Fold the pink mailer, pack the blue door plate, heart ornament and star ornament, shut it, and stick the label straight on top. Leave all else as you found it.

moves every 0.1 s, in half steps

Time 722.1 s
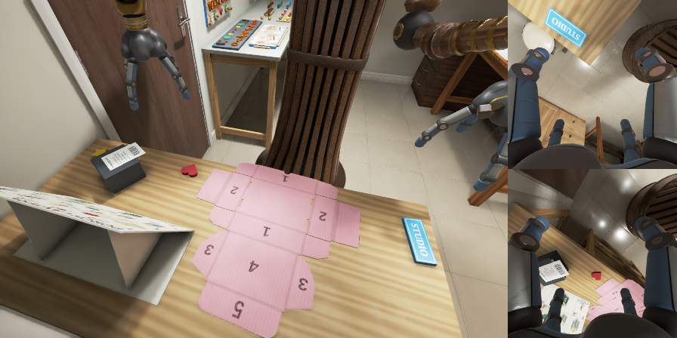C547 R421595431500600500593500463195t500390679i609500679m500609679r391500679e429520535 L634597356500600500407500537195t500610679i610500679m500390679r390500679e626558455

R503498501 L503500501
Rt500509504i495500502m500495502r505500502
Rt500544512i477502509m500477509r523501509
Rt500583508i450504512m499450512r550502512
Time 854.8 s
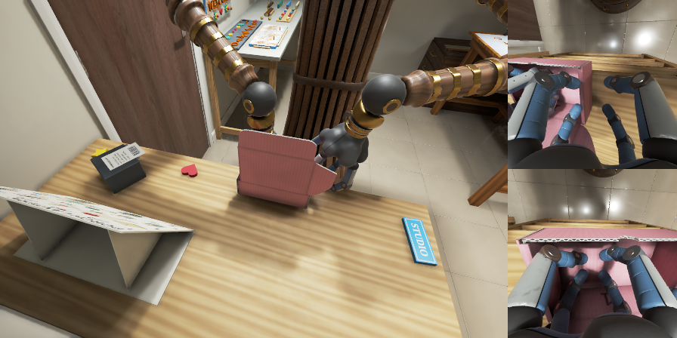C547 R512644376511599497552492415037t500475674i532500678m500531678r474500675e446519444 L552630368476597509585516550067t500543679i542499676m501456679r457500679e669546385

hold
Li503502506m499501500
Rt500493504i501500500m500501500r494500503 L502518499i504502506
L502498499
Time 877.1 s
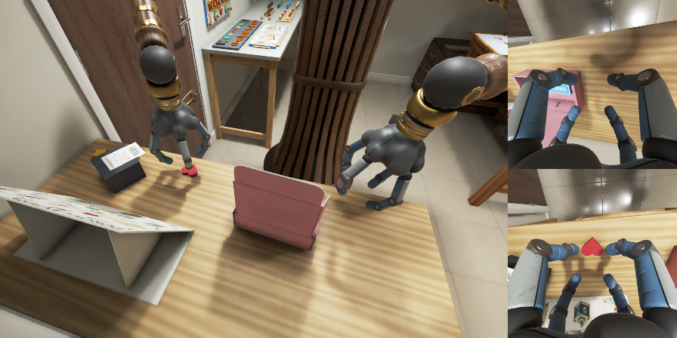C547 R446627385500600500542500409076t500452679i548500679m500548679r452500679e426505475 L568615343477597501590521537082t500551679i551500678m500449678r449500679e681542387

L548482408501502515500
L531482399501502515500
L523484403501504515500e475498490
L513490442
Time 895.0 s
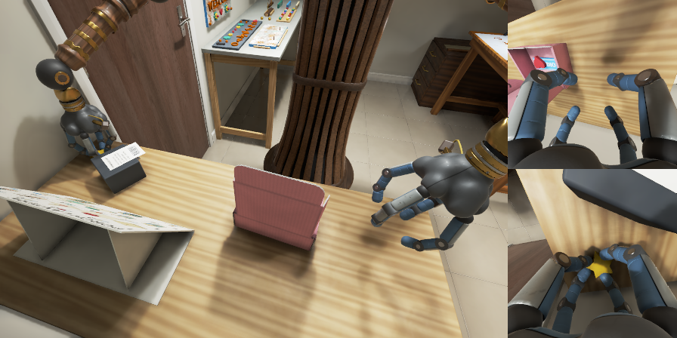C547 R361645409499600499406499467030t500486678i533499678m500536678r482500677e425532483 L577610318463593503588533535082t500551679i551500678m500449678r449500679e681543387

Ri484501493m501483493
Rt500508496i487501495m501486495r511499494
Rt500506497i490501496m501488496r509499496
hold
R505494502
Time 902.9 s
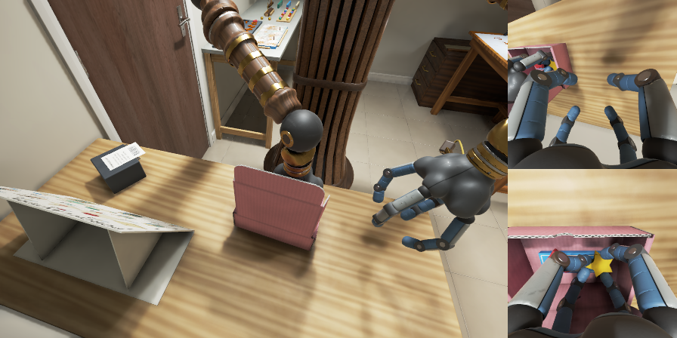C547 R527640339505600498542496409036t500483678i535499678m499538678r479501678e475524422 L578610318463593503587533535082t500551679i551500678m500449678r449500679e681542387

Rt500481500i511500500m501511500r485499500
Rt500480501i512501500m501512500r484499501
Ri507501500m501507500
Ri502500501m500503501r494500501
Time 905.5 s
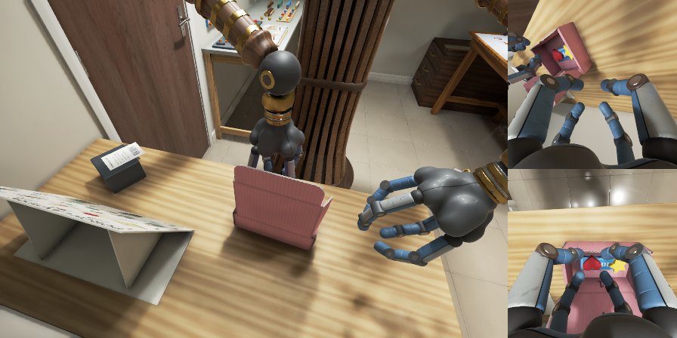C547 R514621361504600494546493411049t500466678i534500677m500534677r466500678e454506436 L561605308443582508582557504048t500534677i534500676m500466676r468500677e669546385

R420472577485484483500t500499501i502500501m500501501r499500501e395488612 L457486477492516515500t500497499i495500499m500505499r505500498
R415470566485484483500m500505502e406498615 L473488487494510510500t500503501i503500502m500497502r495500502
R406470550486484482500i507500503e417506619 L489494496t500502501m500499502
R401470530487484484500e433514610 Li503500502
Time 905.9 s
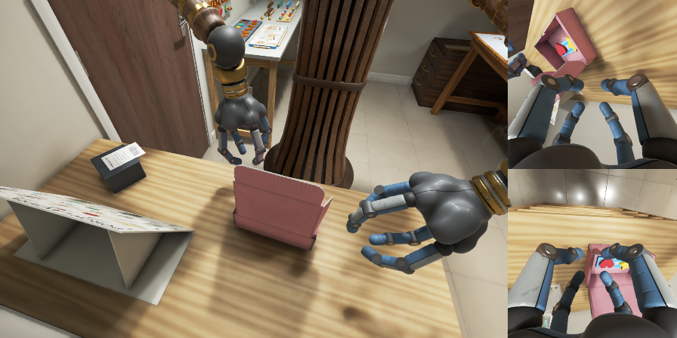C547 R497615373516598485554479418052t500464679i536500679m500536678r464500678e432503462 L556603305439579510579562496052t500536678i535500678m500464678r465500678e661546383

R399476518486484485500e446530601 L503500501
R401482503485484483500e457546592
R403492477485484483500
R409496450484484486500
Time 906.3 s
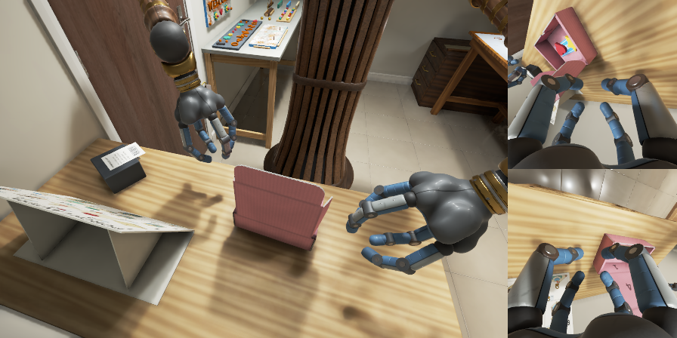C547 R473611371532592476560461430053t500464679i536500679m500536678r464500679e423511483 L556603305439579509579562496054t500537679i537500679m500463679r464500679e661546383

R423500433484486486500e506578495
R440496423484486486500e518572469
R472484413484484486500e529564447
R501472405483484484500e539552426
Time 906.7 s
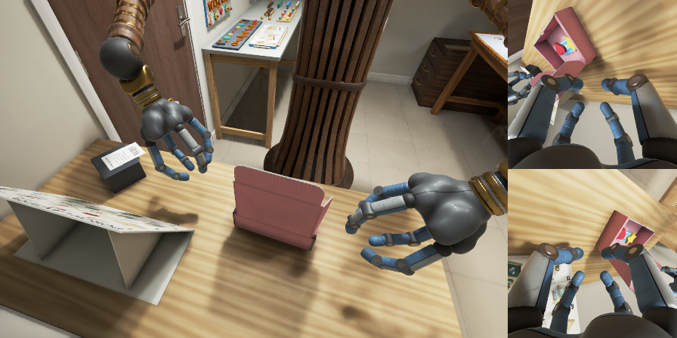C547 R463610356544585471562448441053t500464679i536500679m500537678r464500679e425527479 L556604305439579509579562497054t500537679i537500679m500463679r464500679e661546383

R523462403482486487500e544534415
R529462411485488488500e548526417
R522476446490492494500
R510490484
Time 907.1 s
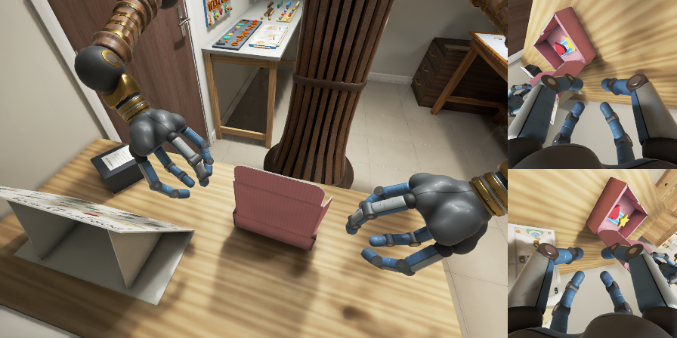C547 R467603338555577468562437453053t500464679i536500679m500537678r464500679e433532464 L556604305439579509579562497054t500537679i537500679m500463679r464500679e661546383

hold
hold
hold
hold
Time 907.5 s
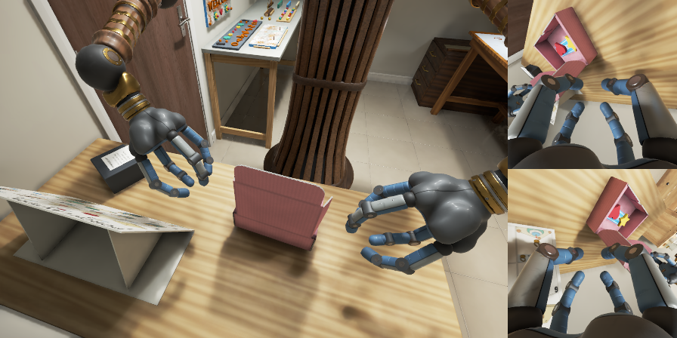C547 R467603338554577467562437453053t500464679i536500679m500537678r464500679e433532465 L556604305439579509579562497054t500537679i537500679m500463679r464500679e661546383

R506500499
R508498498 L504498500
hold
hold
hold
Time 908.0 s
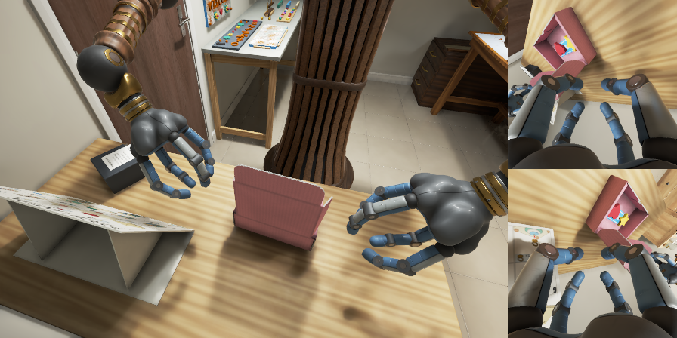C547 R468603337554577468562437453053t500464679i536500679m500537678r464500679e433532464 L556604304439579509579562497054t500537679i537500679m500463679r464500679e661546383

R531500495 L474498515501502502500
R559500488500502500500 L449496528
R564500485e517498471 L443498533501500502500
R553498489 L454496528
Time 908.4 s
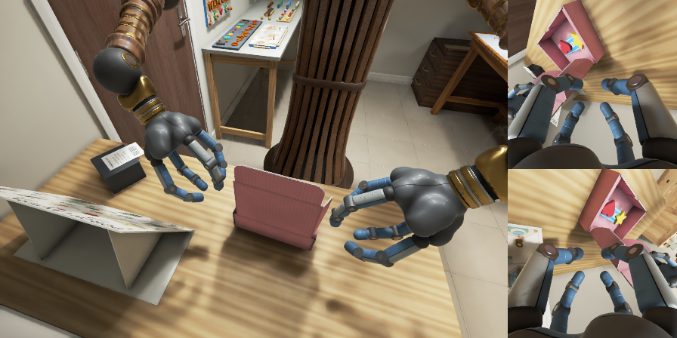C547 R476604335554577467561437452053t500464679i536500679m500537678r464500679e435532462 L548604309438578510578562497054t500537679i537500679m500463679r463500679e658547383

R546496493500500500500 L461496524
R538498499 L471498522
R528498506494498501500 L481500521496500502500
R522500518486498503500 L492500524491502505500e514512506
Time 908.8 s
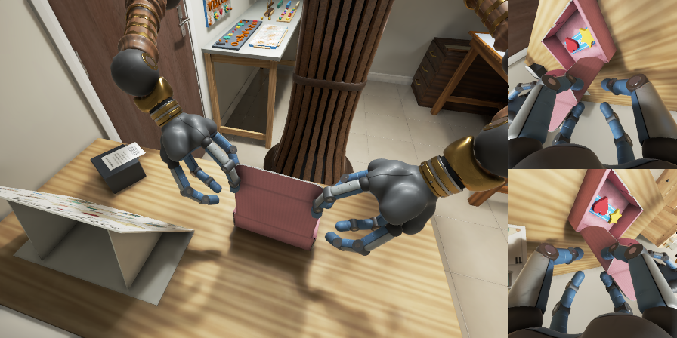C547 R484604334554577466562437453053t500464679i536499679m500537678r464500679e435532461 L540604313438578510578563496054t500537679i536501679m500463679r463500679e656549384

R518502531478498505500 L506502533483502511500e548530518
R521504541471498506500 L515504542476502514500i501499500e567548531
R519506542470498506500i502502500 L517506543472504516500e566556538
R517508538471496506500i502502501e481530559 L516508541474504515500i502498500e556554539
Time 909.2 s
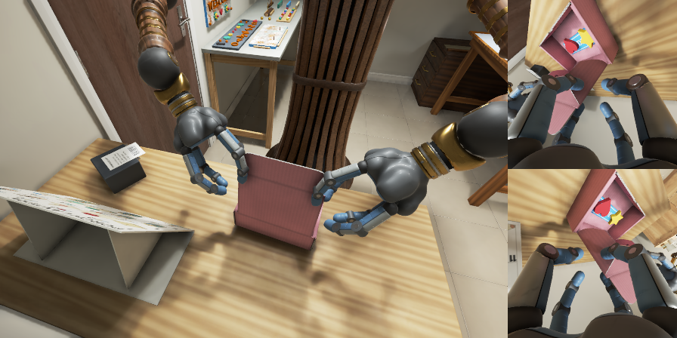C547 R488605341551572453565432467054t500464679i536499678m499537679r464500679e429536475 L542604321431573498572568483054t500537679i536501678m500463679r463500679e671557390

R515512533473496505500i502502501e488532551 L514512536478504514500e545550540
R513516529475496504500 L511516530480504513500e536548540
R512518528478498505500m501500501 L509518527480502513500e529546539
R511520526480498506500 L509520527480502510500i501499501
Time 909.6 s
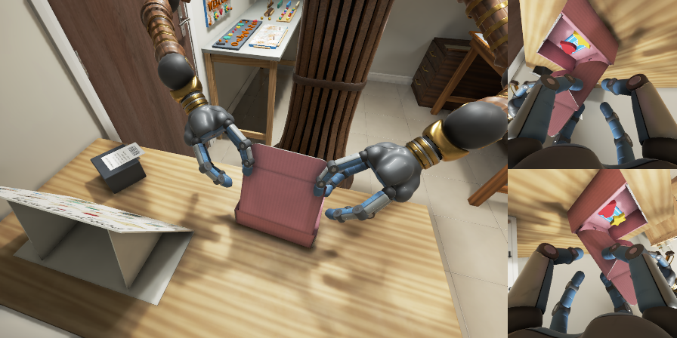C547 R490608347550564441569430482054t500464679i537501679m499537679r464500679e426542487 L544608327425565488565570470054t500537679i537500678m499463679r463500679e681568399

R510520524482498505500 L511520526482504509500i501499501
R510520524482498505500m502499500 L510522524482502509500m501500499
R508520521482498505500i501500500 L508522521484502508500
R506520517482498505500m502498499 L507520519484502508500
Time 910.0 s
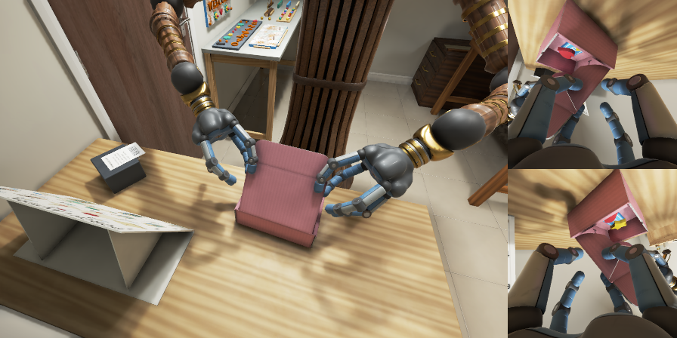C547 R492612351549557434571430493055t500464679i537501679m500538680r464500679e426549495 L546612331420557482559570460055t500537679i537499679m499462679r463500679e685577407

R508520516482496505500 L506520517484502508500m502501500
R507520514482498505500i501500500m502498499e512538523 L505520515484502508500i501500501
R506518512485498505500 L505518513485502505500
R505518511487498505500 L504518512487502505500
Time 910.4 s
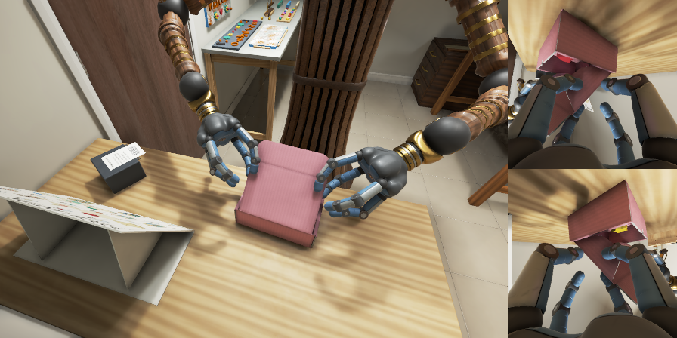C547 R493616354548550428574433503054t500463679i537500679m500537679r464500679e428557502 L547616334417551477555567450054t500537679i537500679m500463679r463500679e687584415

R506516508488498504500 L505518509488502506500
R505514506490500503500m501498499 L505516509489502505500m502502500
R503506505494500501500 Li500500499
L502502504498500501500i499500499
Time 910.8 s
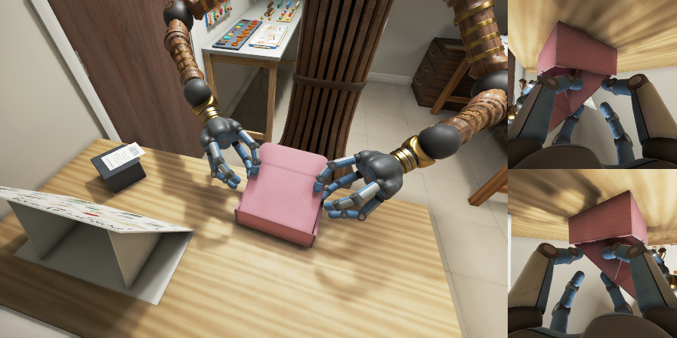C547 R493619355548545425575434508053t500463679i538500679m501536679r464500679e430563506 L547619336415546474552565445055t500537679i538500680m500463679r463500679e688588420

Ri500500501 L501500502m501502499
hold
R503498501i499500500
hold
R505498504 L512494496
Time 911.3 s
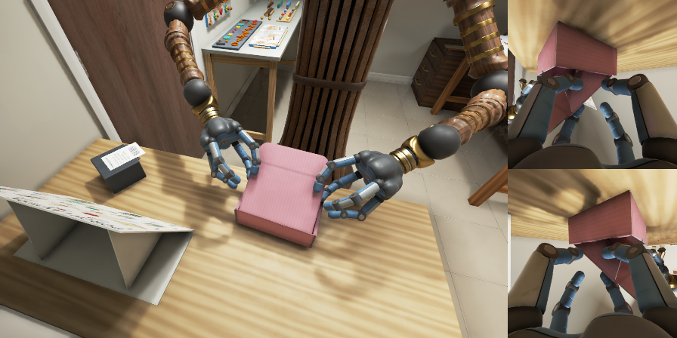C547 R493619355548546425575434508053t500463679i537500679m501536678r464500679e430563505 L547619336415546474552565445054t500537679i537500679m500463679r463500679e688588420

R505498511m499500500 L531482486504502498500m501502499
R507498514500502500500 L537470485505502493500t500505499i505499500m501496499r494500500
R507498514m501500500 L527462491506500486500t500508500i508500500m500492500r492500500e518448457
R505498511498502501500i500501500 L507456501511500477500t500507500m499492501e509432439
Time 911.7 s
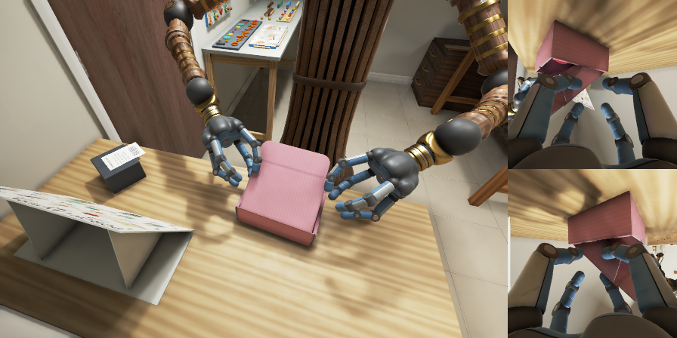C547 R494619357547546425575434508054t500463679i537499679m499537679r464500679e430562507 L553614333418551476555564447061t500541679i541500679m501460678r459500679e692582416

L496448506511498468500
L489444510510496463500
Rm503499500 L486442512510496463500
L484444513510498463500
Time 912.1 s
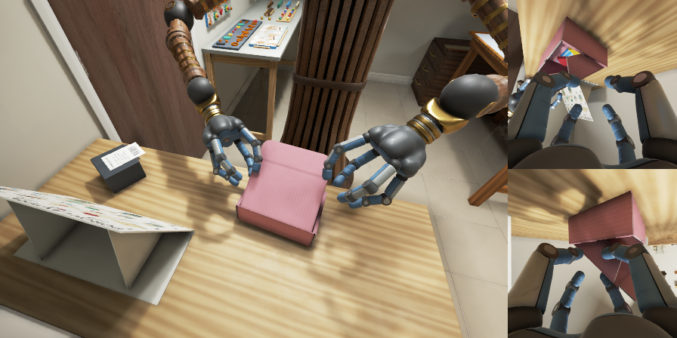C547 R495619358547545424575435508054t500463679i537500679m499537679r464500679e430563508 L552605334431570479569554453069t500545679i545500679m500456679r456500679e689564400

R502498504501500502500 L486450512510498463500
Rm503498500 L480460517510498463500
L467476528510498463500e415412438
R503500501i500501500 L448486540510498463500
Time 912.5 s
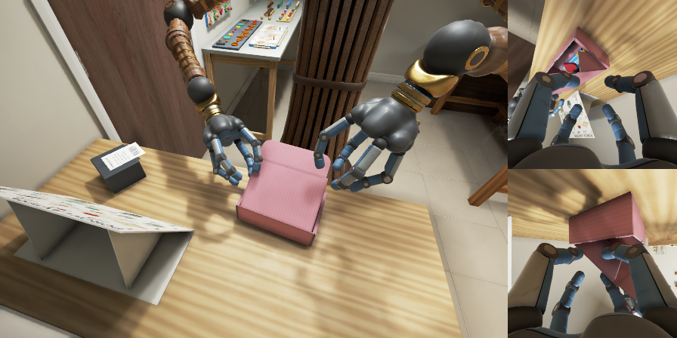C547 R494619358547546424576435507055t500463679i537500679m499538679r464500679e430562508 L547596338457589485584534458069t500545679i545500679m500456679r456500679e676544386

L429494550510498463500
Rm503497499 L417498558510496463500
L417498562510496463500e342448477
L432500557510498466500e360452490
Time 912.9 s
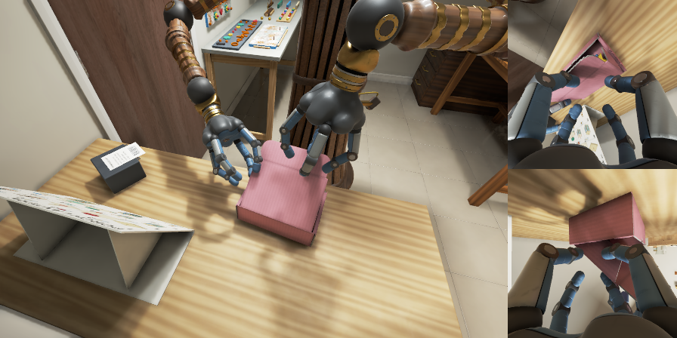C547 R494619358547546424575435507055t500463679i537500679m500538679r464500679e430562508 L531596350483598491592513463069t500545679i545500679m500456679r456500679e646532378

L454504546508498471500e386472502
Rm503497498 L479512538506498481500e427494506
L498522532e473510505
R498492501500500500500t500495499i506500500m502502498r495500500 L511530526
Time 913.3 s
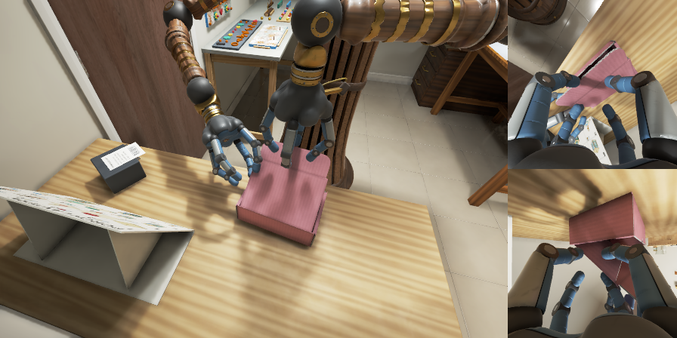C547 R494619358547546424575435507054t500463679i537500679m500537679r464500679e430562508 L525599359498600496593500464069t500545679i545500679m500456679r456500679e631528379

R487484502502500499500t500489500i513500500m502509499r489500500 L514532522
R478478496506502499500t500490500i514500500m502511499e486472487 L510528520
R475478486512506501500i507500500m499508501 L506522517498500501500
R484482472517512503500i501500500m498504501e496480462 L506518512496500502500
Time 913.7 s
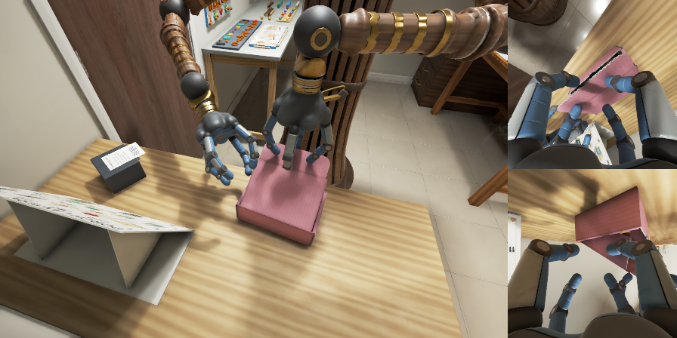C547 R490617357546548425575434504073t500453679i549500679m502546678r454500679e427556506 L527605363498600495593501464069t500545679i545500679m500456679r456500679e633533379

R495490460524518503500e516514452 L506516512
R503498449529524503500 L506514512498500501500
R504500442530526505500 L505514511496500502500
R505500439530524505500 L505516511
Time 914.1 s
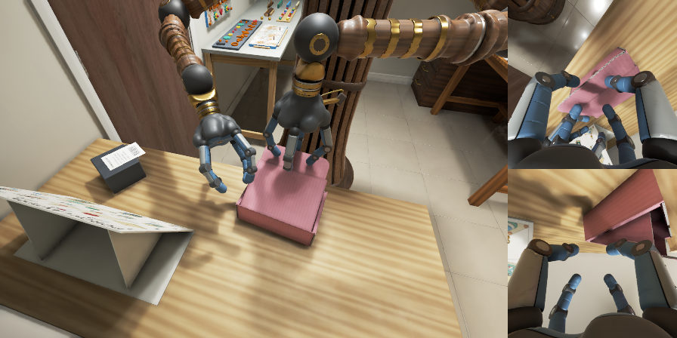C547 R488616348535562430575437481076t500452679i548500679m501548679r453500679e430558492 L528608365497600493593500464069t500545679i545500679m500456679r456500679e634535379

R507500438530524505500 L506518512498500501500
R508500437530524505500 L506518512498500501500
R510500436530524505500 L505518511496500502500
R512500440528524506500 L505520511
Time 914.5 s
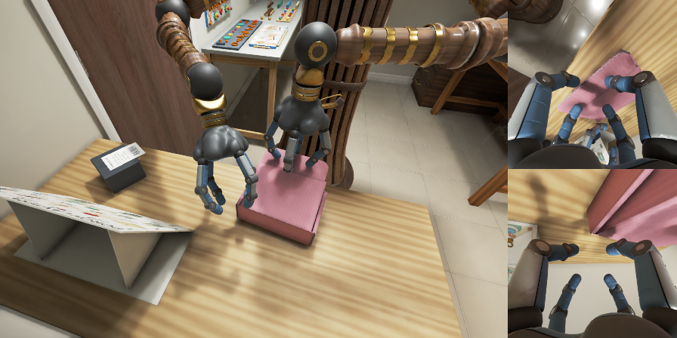C547 R488617334522578441571446455076t500452679i548500679m500548679r453500679e437551470 L528612367497600491593500464070t500545679i545500679m500456679r456500679e635537380

R514502444528524506500e555458387 L505520511496500502500
R517504449530524505500e563456390 L505518509e503508501
R521502453530524505500 L506516508497500504500e503506501
R530510462530524505500 L506516508
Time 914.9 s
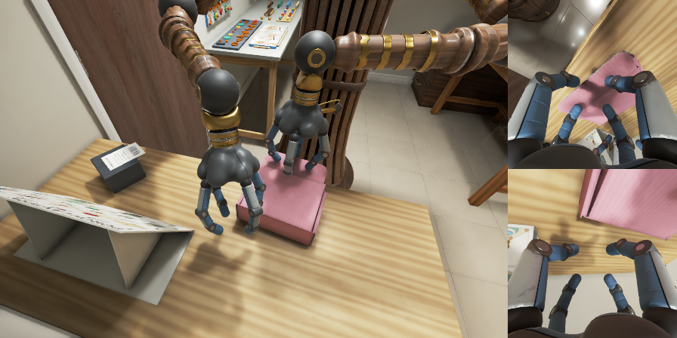C547 R491619321509591460561463430076t500452679i548500679m500548679r453500679e449542447 L529617368495599488593500464069t500545679i545500679m500456679r456500679e637539380

R544522471530524507500 L505516509498500501500
R553532475528522506500 L503516505496500502500
R555536476528522506500 L503514505
R551536481525522505500 L505514506498500501500
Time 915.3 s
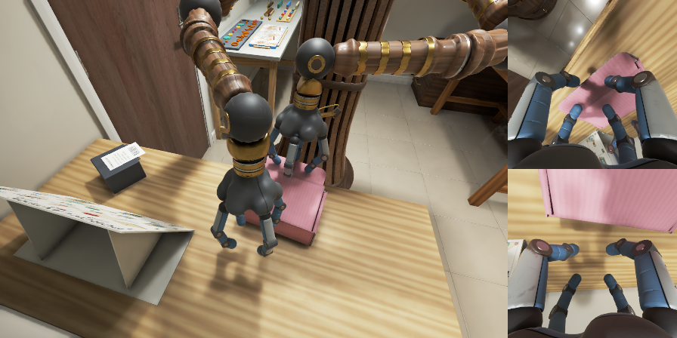C547 R499625316501597477550480416076t500452679i548500679m500548679r453500679e470540428 L529621369494599487593500464069t500545679i545500679m500456679r456500679e637541381

R546534488521518505500 L505514506496500502500
R530530498513510504500 L503518505495500503500
R522524507505504502500 L501522506489500505500
R512516510 L501522506483500506500
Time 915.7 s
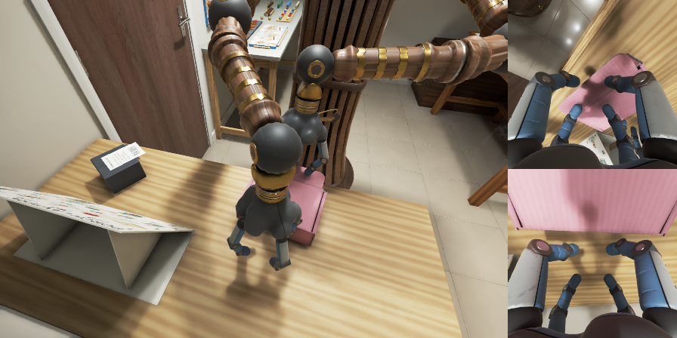C547 R508632314497600492541494409076t500452679i548500679m500548679r453500679e486541420 L530624370493598483593500464069t500544679i545500679m500456679r456500679e639543381

R505508506 L502522508478500509500
L503518505471500510500e515512503
L504516503468500512500m500499500e511512504
L503518501466500513500e510518506
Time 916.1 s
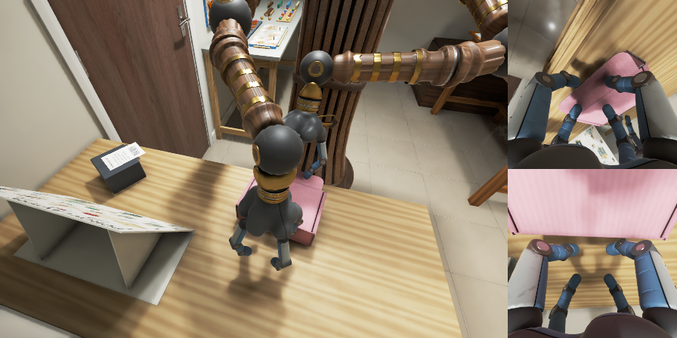C547 R509634315497600491540493409076t500452679i548500679m500548679r453500679e487542421 L530628370485592463593500463069t500545679i545500679m500456678r456500679e642546382

L503520501466498513500e506524508
L502522499466498513500
L500524496464498514500m500497502
L500518496471500510500m500497502
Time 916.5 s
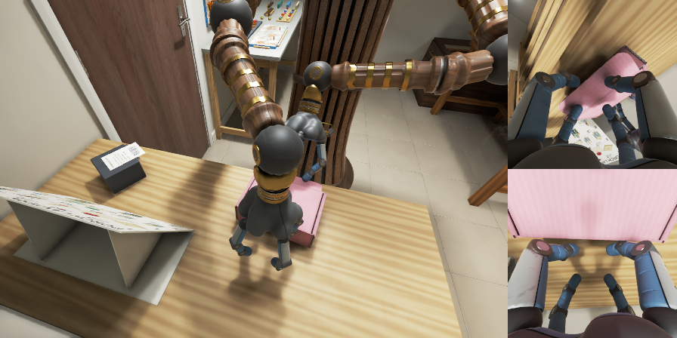C547 R509634314497600491540493409076t500452679i547502679m500548679r453500679e487542420 L530631370476577441593501464068t500544679i545500679m499456678r456500679e643552384

Ri501498500 Lt500501500
Lm502497502
Ri501497500 L501504497499498498500
Ri502497501 Lm503496502
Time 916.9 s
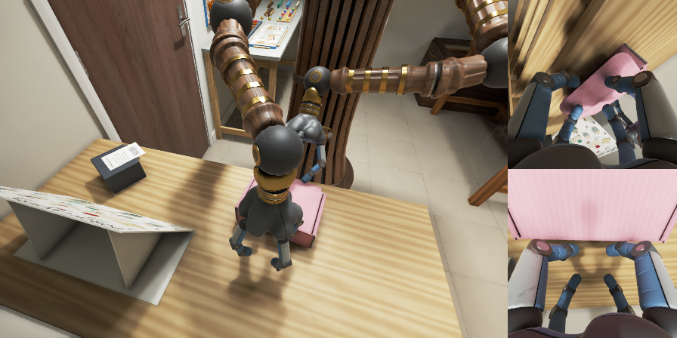C547 R509634314497600491540493409076t500452679i547502678m500548679r453500679e487542420 L529632370474573437593501463068t500545678i545500679m498457678r456500679e643553385

Ri502496501
R496498506500502500500 Lt500495500i494500500m502503501r505500500
R490498512500504500500 L503504496499500498500t500490500i490500500
R488498513500504500500i502496500 Lt500494500i495500500m502504500
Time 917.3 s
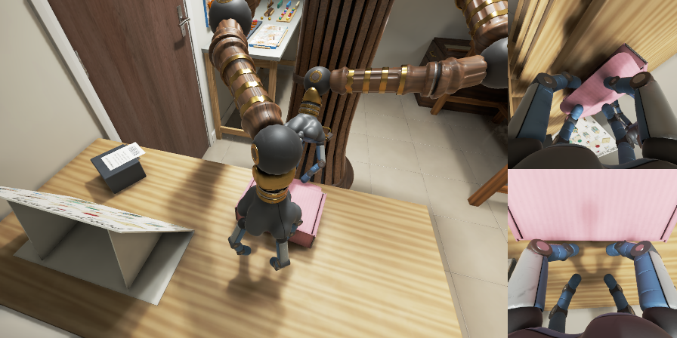C547 R508634315497600492538493408076t500452679i547501679m500548679r453500679e486542421 L529632370474573437593501463063t500540679i540500679m498457679r459500679e644553385

Re503496496 L502504495501502497500t500496500i495500500m502505500r505500500
Ri502495500 Lt500498500i497500500r505500500
Ri503495500 L503504496m502505500
L501502497499502498500m501505500
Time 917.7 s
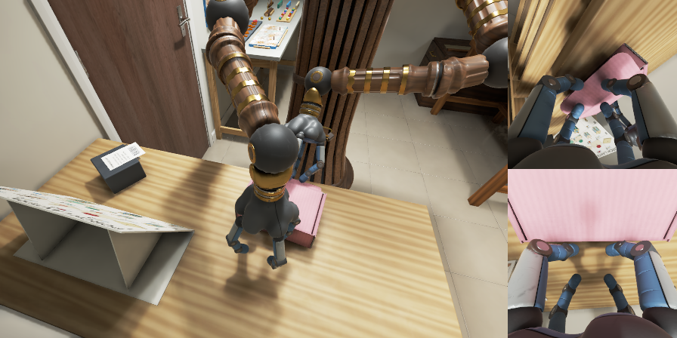C547 R507634316497600492537493407076t500452679i546501679m500548679r453500679e485541421 L530632370473574438592501462055t500536678i536500679m499461679r464500679e644553384

Lt500492497i487500495m501513495r513500495
Lt500483493i475500488m501524489r524500489
Ri504496501 L498502496496502502500t500483492i475500487m501523488r524500488
Ri505495501 L501498493490502503500t500493497i485501493m500509496r510500495
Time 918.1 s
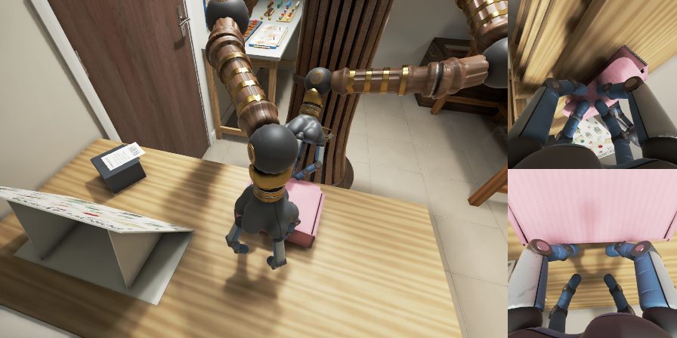C547 R507634315497600492537493407076t500452679i545502678m500548679r453500679e485541421 L529633370473573438592500460018t500521672i523498674m500483670r485500670e644553384

L502494490485500505500t500505503i496502499m500494504r495500503
Ri507492501 L500492491481498507500t500510505i502503502m500487507r487500507
L501488493476500510500t500511506i504502503m500487506r487500507e496508505
Ri507491501 L501484493474500511500t500509504i504502502m500490504r490500505e497508504
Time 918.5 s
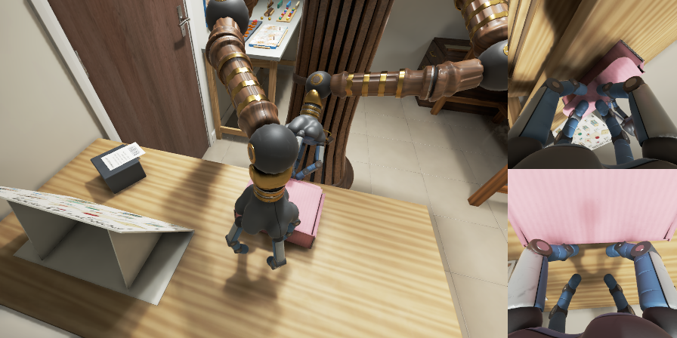C547 R507634315497600492536493407076t500452679i546502678m500548679r453500679e485541421 L529631369469564429592500460032t500526675i527499676m500474675r477500674e644555385

Ri507491501 L500482491472500512500t500506503i503501501m500493503r493500503e494510505
L499482489474500511500t500504502m500495502r495500502
Ri507492501 L498480487478498509500t500504501i501502500m500496501r496500501
L497480486481498507500t500504501m500497501r496500501
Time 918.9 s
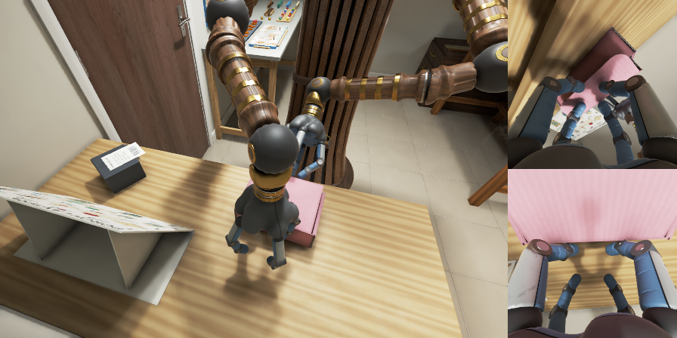C547 R507634315497600492536493407076t500452679i547500679m500548679r453500679e485541421 L529627368465548420592501460044t500530677i532499678m500467677r469500678e643557386

L495478482481500507500m500497501
Ri506494501 L495478482483500506500t500501501i499501500m500501500r501500500
L495480482487500505500t500498500i494500498m500506498r506500498
L495482482490500503500t500497500i490500497m500509497r509500497
